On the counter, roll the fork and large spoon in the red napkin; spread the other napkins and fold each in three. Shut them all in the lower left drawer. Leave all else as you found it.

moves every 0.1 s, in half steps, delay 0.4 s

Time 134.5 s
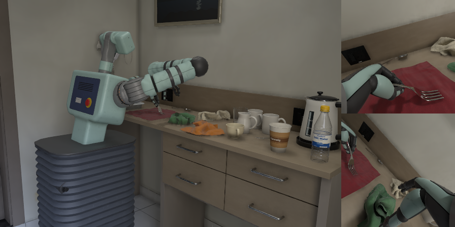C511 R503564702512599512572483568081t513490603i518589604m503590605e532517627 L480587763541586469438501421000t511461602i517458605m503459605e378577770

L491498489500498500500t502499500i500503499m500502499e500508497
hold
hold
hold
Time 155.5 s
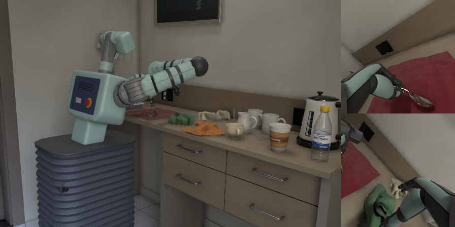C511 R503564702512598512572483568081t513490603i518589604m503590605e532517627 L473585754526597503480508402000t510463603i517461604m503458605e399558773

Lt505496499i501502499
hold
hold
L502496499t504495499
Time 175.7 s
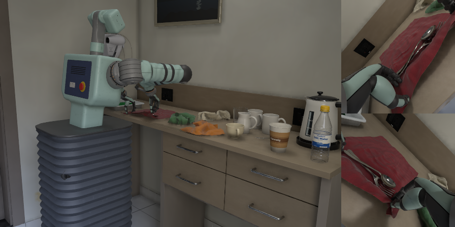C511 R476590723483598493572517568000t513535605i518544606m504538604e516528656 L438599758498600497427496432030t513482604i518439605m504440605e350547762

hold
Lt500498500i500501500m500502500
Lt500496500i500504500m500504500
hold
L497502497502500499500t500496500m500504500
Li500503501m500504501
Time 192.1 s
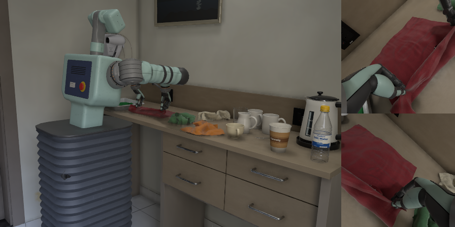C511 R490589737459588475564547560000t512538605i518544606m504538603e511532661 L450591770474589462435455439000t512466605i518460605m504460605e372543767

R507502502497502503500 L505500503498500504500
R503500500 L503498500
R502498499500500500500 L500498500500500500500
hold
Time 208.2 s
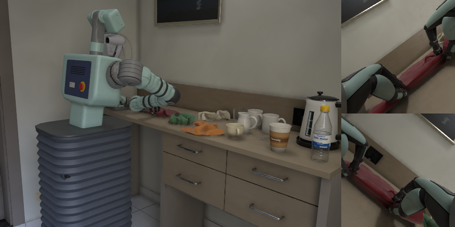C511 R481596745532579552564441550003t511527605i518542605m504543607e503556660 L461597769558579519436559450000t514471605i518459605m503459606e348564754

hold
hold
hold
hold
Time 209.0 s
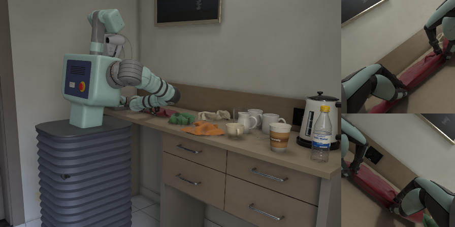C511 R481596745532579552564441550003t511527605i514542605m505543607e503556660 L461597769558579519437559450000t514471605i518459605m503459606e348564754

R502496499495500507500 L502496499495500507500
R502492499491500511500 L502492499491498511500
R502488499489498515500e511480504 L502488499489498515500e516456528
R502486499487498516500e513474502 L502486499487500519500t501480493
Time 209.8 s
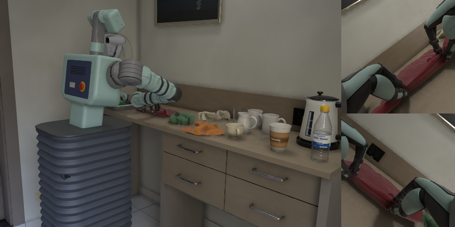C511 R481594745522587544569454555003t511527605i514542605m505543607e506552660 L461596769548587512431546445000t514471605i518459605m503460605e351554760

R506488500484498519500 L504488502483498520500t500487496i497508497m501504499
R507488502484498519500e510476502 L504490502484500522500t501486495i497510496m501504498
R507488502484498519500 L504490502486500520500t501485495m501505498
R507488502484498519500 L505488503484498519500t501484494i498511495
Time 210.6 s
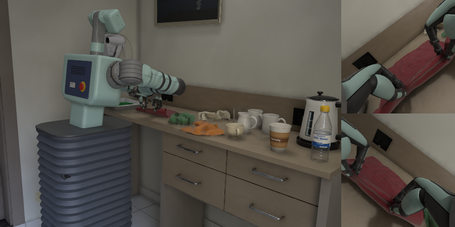C511 R482591746494597522576491564002t511527605i514542605m505542607e509544660 L462592770521597491424510436000t513470605i518458605m503460605e362538767

R508496503484498519500 L507496505484500519500
R510496505484498519500 L507496505484498519500i496513494
R510498505484500519500 L510496505484498519500m499507496
R508498503484500519500 L508498506484500519500
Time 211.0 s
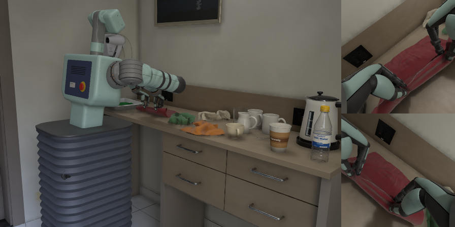C511 R483590747479597510576510564002t512527605i514542605m505542607e509542661 L463592771507597478424491436000t513469605i520459605m505460606e369535769

R508498503484498519500 L508500506484500519500
R511500504484498519500 L508500506484500519500i498515493
R511502504484500519500 L508502506486500520500
R511504504483500517500 L508504506486500520500
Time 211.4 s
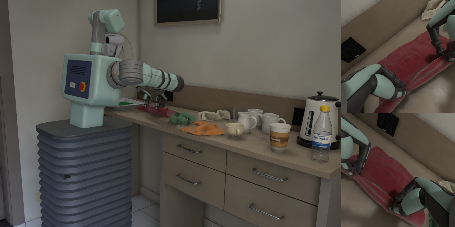C511 R484590749465594497573529562002t512527605i514542605m505542607e507541664 L465592772493594466427472437000t512468605i518458606m503460606e376533769

R510506505483500517500 L508504506486500517500
R510506505485500516500 L508504506485500516500
R507506502488500513500 L507504505489500515500
R506508500491500511500 L505502503492500512500
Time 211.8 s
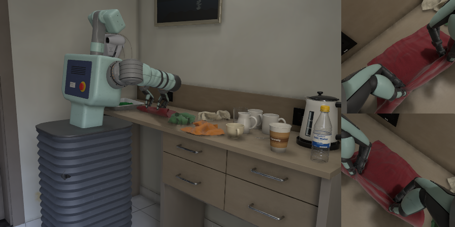C511 R486591750452586486566547558002t513527605i514542605m505542606e502540668 L466593774479587455433453442000t512469605i518458606m502460606e386533768

R503508497494500505500 L501500502494500508500
R502506496497500503500 L500498500
R500504494497500500500 L502498499498500501500
R499504496499500498500
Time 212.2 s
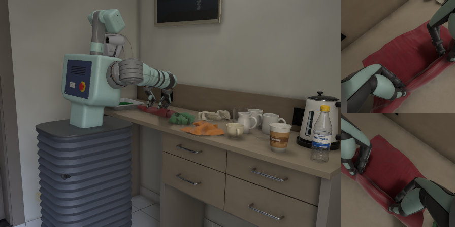C511 R487591752442578478560560553003t513526605i514542605m505541606e493538674 L468594775470579446439441447000t512469605i518458605m502460606e395534767

hold
R499504493
hold
hold
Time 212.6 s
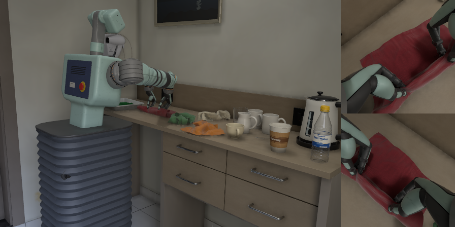C511 R488592752441577476559562552003t513526605i514541605m505541606e491537676 L468594775469577445440439449000t512469605i518458605m502460606e397535766

hold
R502504496 L500498500
R504506499 L503500503
R506506500 L505500503
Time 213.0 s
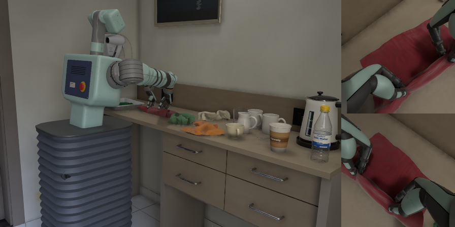C511 R487592752440577476559562552003t513526605i514541605m505541606e491537676 L468594775469577445440439449000t512469605i518458605m502460606e397535766

R504506499 L507500505
R504506499e453484522 L505500503
Re437482525 L504500502
R500502494
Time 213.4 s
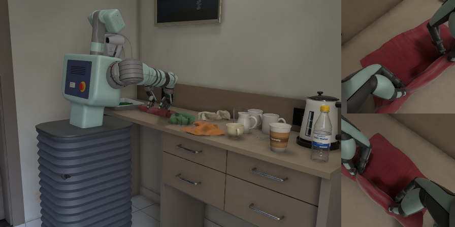C511 R488592753440577476559562552003t513526605i514541605m505541606e489537676 L468595776468577445440439449000t512469605i518458605m502460606e397535766

hold
R501502492 L500496497
hold
hold
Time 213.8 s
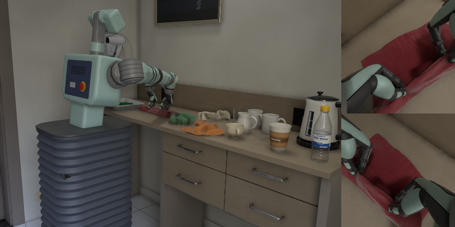C511 R489593754440577476559562552003t514526605i514542605m505541606e478533681 L469595777468577445440439449000t512469605i518458605m502461606e400535765

hold
Rm499493496 Li498514494m502506497
Rt500515495i503496498m499499498 Lt502488495i499507497m501500498
Rt499501498i503508500m499511499 Lt501502499i500492501m500489500
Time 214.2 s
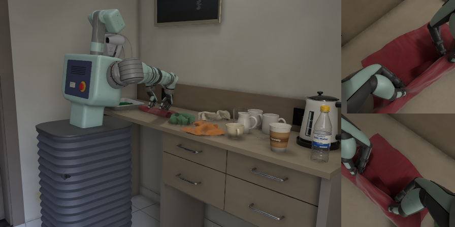C511 R489593754440577476559562552003t514526605i514542605m505541606e478533681 L470595777469577445440439449000t512469605i518458605m502461606e400535765

Rt499492499i502517500m499520500 Lt501512499i500484501m500478501
Rt498489500i501518500m499518500 Lt501513500i500481501m500481501
Rt499489500i501517498m500513499 Lt500512500i500484499m501488500
Rt500495500i501508499m500505499 Lt500506500i500492498
Ri500502500 Lt500502500
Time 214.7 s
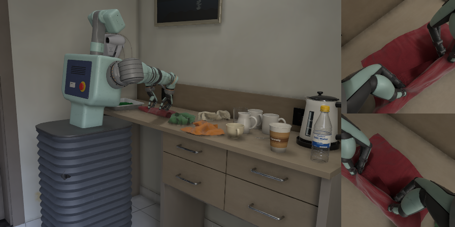C511 R489593753440577476559562552005t514526605i517544606m504544606e478533681 L470595777469577445440439448000t512469605i518458605m503458605e399535765

hold
hold
hold
hold
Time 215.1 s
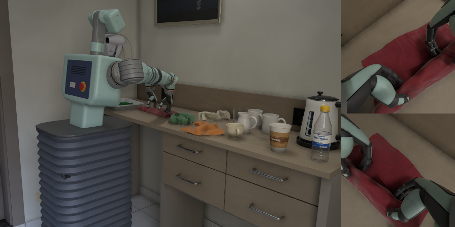C511 R489593754441577476559562552033t513516604i518563605m504562605e478533681 L470595777469577445440439448029t513481604i518440606m504440606e399535765

L500494497
hold
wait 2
L497494497
hold
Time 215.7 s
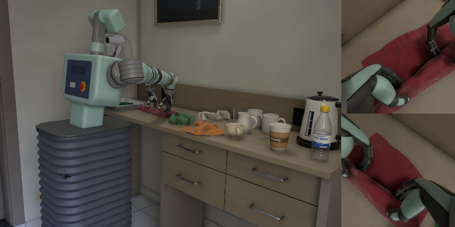C511 R489593754441577476559562552033t513516604i517562606m503562605e478533681 L470595777469577445440439449030t513482605i518439605m504440605e400535765

hold
hold
hold
hold
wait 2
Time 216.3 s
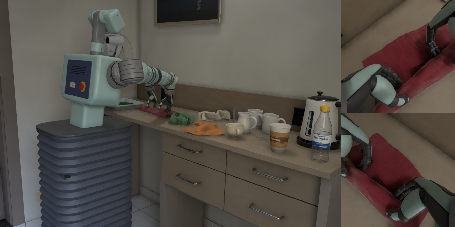C511 R489593754441577476559562552033t513516604i517562606m503562605e478533681 L469595777469577445440439449030t513482605i518439605m504440605e399535765

R498494491
R498492491
R498494491
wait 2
R503494497505500496500e538510486 L503494500503500497500
R504492499506500492500e570516471 L507492502506500495500
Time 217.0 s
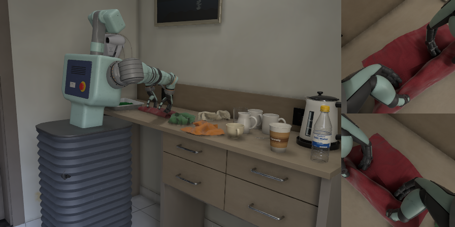C511 R490593754441577476559562552033t513516604i517562606m503562605e478533681 L469595777468577445440439449030t513482605i518439605m504440605e399535765

R509490498511500488500e565514471 L511492504511500491500
R511492501514500485500e543508479 L512490508512500487500
R508486503515500484500 L509486508511500485500
R504484505514500485500 L505484506513498484500
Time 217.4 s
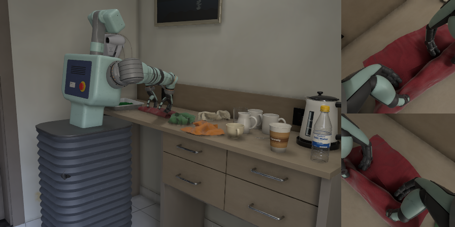C511 R490593755444580478561558553033t513516604i517562606m503562605e486535678 L470594778470579446439441447030t513482605i518439605m504440605e399535765

R503478503514500485500 L504478502514500483500
R502476499514500485500 L503476500515500484500
R502474496514500485500 L502476499515500484500
R503474497512500487500 L502476499514500483500
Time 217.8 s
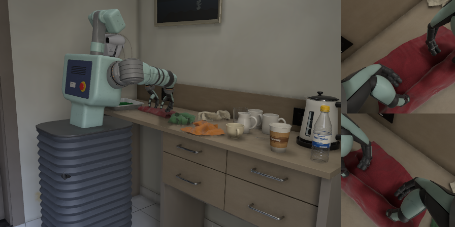C511 R493591757453587487568545558033t513516604i517562606m503562605e495535673 L473592780479586454433453442030t513482605i518439605m504440605e395534767

R502480499509500489500 L502478499511500485500
R500484497508500493500 L502484499508500491500
R500490497505500496500 L500490497
hold
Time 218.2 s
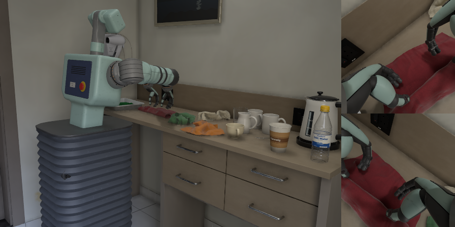C511 R494587757463593495572532562033t513516604i517562606m503562605e501534670 L474589781489592463429467438030t513482605i518439605m504440605e390533768

hold
hold
hold
hold
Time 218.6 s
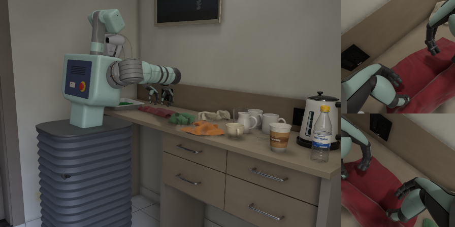C511 R494585758467594499573526563033t513516604i517562606m503562605e503532668 L474586781495595468427474437030t513482605i518439605m504440605e386532769

R500498497
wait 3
R500494497 L500496497
Re500512503 L500494497e504500502
R499494496e508516503 Le502504506
Re514516504 L500494497502500499500e501512510
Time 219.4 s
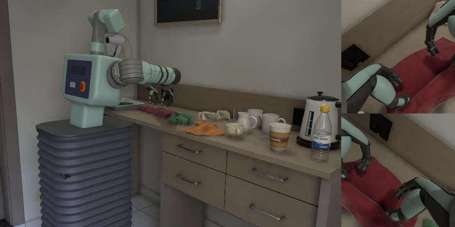C511 R494585758467594499573526563033t513516604i517562606m503562605e503532669 L474586781494594468427474437030t513482605i518439605m504440605e386532769

Re515516505 Le501516510
Re517520507 Le502520511
Re519522507 Le502522511
Re519522507 Le503524513
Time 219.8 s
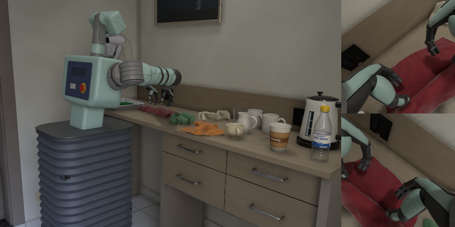C511 R494585758467594499573526563033t513516604i517562606m503562605e504534669 L474586781495595468427474437030t513482605i518439605m504440605e386532769

Re518522508 Le505524512
Re515522508 Le505524512
R500496497e513520509 L499496498e506522510
Re509518508 Le507518508
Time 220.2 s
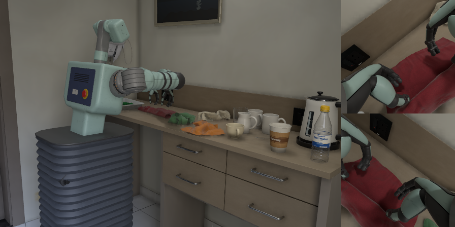C511 R494585758467594499573526563033t513516604i517562606m503562605e508538669 L474586782495595468427475437030t513482605i518439605m504440605e385536772

R499498496e507514508 L499498496e508516506
R499498496e504510505 L499498496e508512503
hold
hold
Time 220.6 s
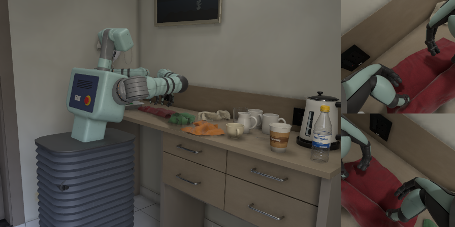C511 R494585758467594499573526563033t513516604i517562606m503562605e513542671 L474586782495595468427475437030t513482605i518439605m504440605e384541775

hold
hold
hold
R499498496503500497500t500497500i500503500m500503500 L499498496502500499500t500503500i500497501m500497500
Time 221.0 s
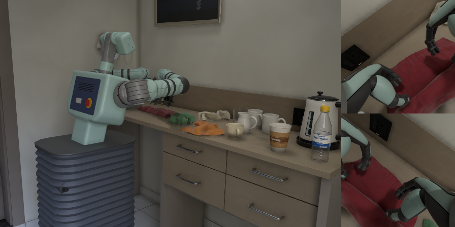C511 R494585758467595499573526563033t513516604i517562606m503562605e514544671 L474586782495595468427475437030t513482605i518439605m504440605e384542776

R496496493505500493500t500492500i500509500m500509500 L496496495505500496500t500509500i500491501m500491500
R494494490509500489500t500486500i500514500m500514500 L492492494509500489500t500514500i500486500m500486500
R491492489512500487500t500484500i500516500m500516500 L489492494514500485500t500514500i500486500m500486500
R490490488514500483500 L488492492515500484500t500510500
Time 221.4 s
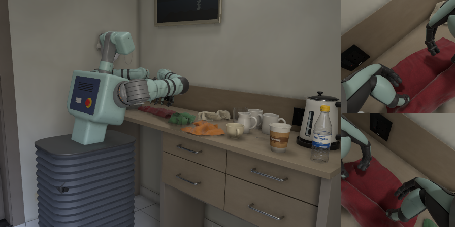C511 R494585758467595499573526563033t513516604i517562606m503562605e514544671 L474586782495595468427475437030t513482605i518439605m504440605e384542776

R490492485514500480500 L488492492517500483500
R490492485516500478500 L488492492518502481500
R490492488517502480500 L488492492517502480500
R490492488516502481500 L485492492516500481500
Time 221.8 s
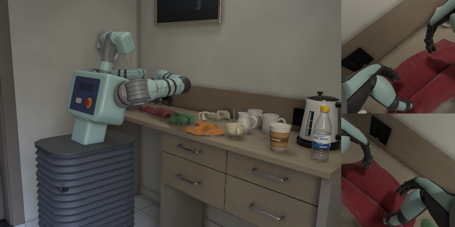C511 R493584756478597508575511565066t513500605i517579606m503579605e517543669 L472585781505597478425489435060t513497605i518424606m504424606e378542775

R490494485516500481500 L485492492517500483500
R490494485517500480500 L487496491518502481500
R488498486516502478500 L487500488517502480500
R487500488514502480500 L487502488516500481500
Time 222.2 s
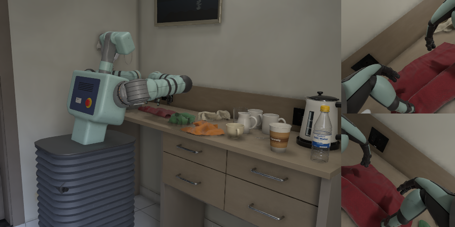C511 R491583754494598520576491564070t513498604i517581606m503581605e518542668 L470584780519598491424509435063t513499605i518423606m504423606e369543774

R487502485514502480500 L487504488516500481500
R490504485514502480500 L487504488517502480500
R488504486516502478500 L485504486518502481500
R488502486517504480500 L485504486518502481500
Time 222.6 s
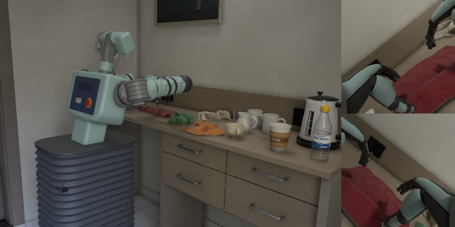C511 R489582752509594532573472562070t513498604i517581606m503581605e518542668 L467584779533594503427528438064t513499605i518423606m504423606e361544773

R488502486516504481500e488510510 L487504488517502480500
R488504486513502481500e488514510 L488504489516502481500
R490502488513502481500e491530508 L488504489514502485500
R492502491509502487500e495536504 L492502491511500488500
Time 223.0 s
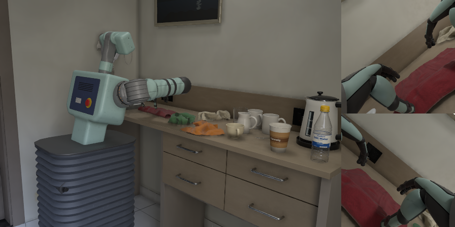C511 R487583750525587543569453556070t513498604i517581606m503581605e516545670 L465585777547587515431546444064t513499605i518423606m504423606e355548771

R495500494505500493500e497528500 L496500493506500492500
R499498496503500497500
hold
hold
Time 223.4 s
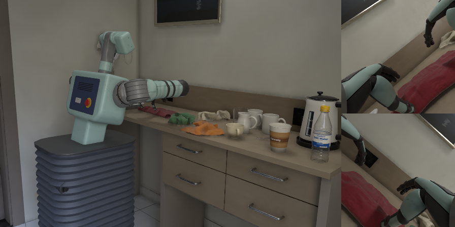C511 R485584748535579550563441550070t513498604i517581606m503581605e514548671 L463586775556580522436559450064t513499605i518423606m504423606e352551769

R500504497 L501502502
R502510499e500520497 L504506502
R502514499e500530497 L504508502
R502518499e500528497 L504510502
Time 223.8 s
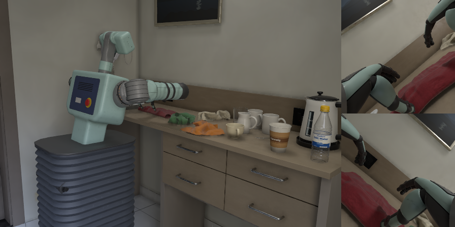C511 R485584748537578551562439549070t513498604i517581606m503581605e514552671 L462587775558578523438561451064t513499605i518423606m504423606e351553769

R502518499e497524497 L503512500
R500516497e497522497 L502512499
R500516497e499524496 L500510497
R500512497e499522496 L500508497
